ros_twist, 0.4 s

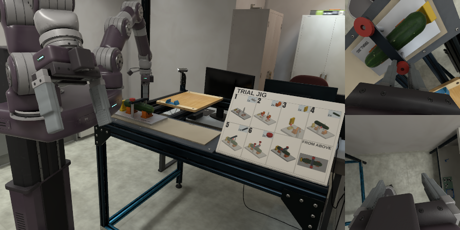R 336 -374 327, 39 -26 -88, -24 -95 18, 94. L 54 611 127, 1 1 -100, -38 92 0, 30. Base. Camera 593 -724 477, -26 92 -31, 96 28 4

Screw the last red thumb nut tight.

right_twist: {linear: {x: 0.000, y: 0.000, z: 0.000}, angular: {x: 0.00, y: 0.00, z: 0.00}}
right_gripper: {position: 0.094}
left_twist: {linear: {x: -0.001, y: 0.000, z: 0.000}, angular: {x: 0.02, y: 0.02, z: -1.94}}
left_gripper: {position: 0.020}
cmd_vel: {linear: {x: 0.000, y: 0.000}, angular: {z: 0.000}}
